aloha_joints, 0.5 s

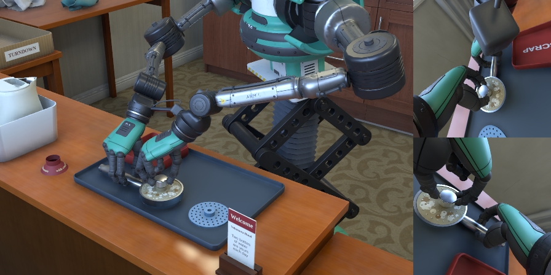R joints 68 3 -80 76 31 -61 45, 523 161 25, 2 0 -100, 85 53 2, 19, tips 17 31 123, 25 65 124, 11 65 124, -10 42 56, -22 42 51. L joints 90 79 -103 120 60 -37 28, 468 254 61, 1 0 -100, -90 44 -1, 24, tips 15 -27 124, 24 -67 125, 6 -65 125, -10 -43 56, -22 -42 51. Torso joints 218. Base. Camera 726 1193 680, -32 -82 -47, -93 37 -1
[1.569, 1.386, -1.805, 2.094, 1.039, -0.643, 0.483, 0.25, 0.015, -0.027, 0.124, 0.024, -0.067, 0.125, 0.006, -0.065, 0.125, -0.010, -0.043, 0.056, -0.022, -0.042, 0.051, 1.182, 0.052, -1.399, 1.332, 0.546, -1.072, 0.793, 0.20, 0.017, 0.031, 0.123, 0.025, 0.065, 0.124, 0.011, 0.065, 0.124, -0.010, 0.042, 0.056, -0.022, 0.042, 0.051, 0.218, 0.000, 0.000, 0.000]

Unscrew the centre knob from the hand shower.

[1.569, 1.329, -1.765, 1.894, 1.777, -0.678, -0.602, 0.32, 0.015, -0.023, 0.124, 0.024, -0.071, 0.126, 0.006, -0.069, 0.125, -0.010, -0.043, 0.056, -0.021, -0.042, 0.051, 1.171, 0.048, -1.409, 1.309, 0.543, -1.058, 0.789, 0.05, 0.022, 0.075, 0.099, 0.021, 0.043, 0.116, 0.005, 0.042, 0.113, -0.011, 0.042, 0.056, -0.022, 0.042, 0.051, 0.217, 0.000, 0.000, 0.000]
